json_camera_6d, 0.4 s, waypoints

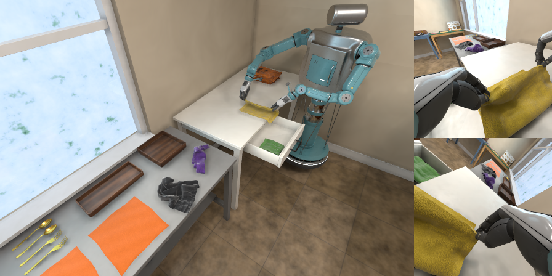R 296 -312 1693, 8 74 67, -70 52 -49, 0, tips 18 45 122, 22 56 126, 5 50 123. L 491 -223 1586, -34 36 87, 71 -51 49, 0, tips 16 -48 121, 22 -54 125, 4 -53 124. Base. Camera 1759, -4 -76 -65
{"right": {"position": [0.296, -0.312, 1.693], "rotation": [0.706, 0.431, -0.562, -0.704, 0.516, -0.488], "gripper": 0.000, "thumb": [0.018, 0.045, 0.122], "index": [0.022, 0.056, 0.126], "middle": [0.005, 0.050, 0.123]}, "left": {"position": [0.491, -0.223, 1.586], "rotation": [-0.620, -0.781, 0.078, 0.706, -0.512, 0.490], "gripper": 0.000, "thumb": [0.016, -0.048, 0.121], "index": [0.022, -0.054, 0.125], "middle": [0.004, -0.053, 0.124]}, "base": [0.000, 0.000, 0.000]}

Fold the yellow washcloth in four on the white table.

{"right": {"position": [0.282, -0.283, 1.692], "rotation": [0.717, 0.426, -0.552, -0.690, 0.542, -0.480], "gripper": 0.000, "thumb": [0.021, 0.077, 0.102], "index": [0.019, 0.028, 0.111], "middle": [0.005, 0.043, 0.118]}, "left": {"position": [0.478, -0.195, 1.584], "rotation": [-0.649, -0.756, 0.085, 0.692, -0.540, 0.480], "gripper": 0.000, "thumb": [0.020, -0.077, 0.103], "index": [0.019, -0.029, 0.112], "middle": [0.005, -0.043, 0.118]}, "base": [0.000, 0.000, 0.000]}
